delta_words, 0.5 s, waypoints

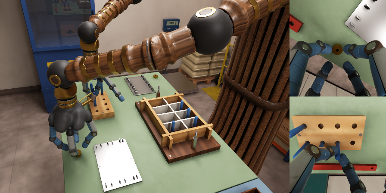R -208 527 839, 0 100 0, -42 0 -91, 6, tips 0 -13 179, 145 0 158, 0 13 179, -144 0 159. L -222 568 554, 1 100 0, 97 -1 23, 41, tips 0 30 179, 31 0 179, 0 -31 179, -31 0 179. Base. Camera 1475, 3 53 84, 100 -5 0

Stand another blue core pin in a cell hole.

R up 14 close 6t500523484i485500512m500465474r515500510 L right 0 tipaway 0 close 1i500500500m500500500r501500500 B500500500
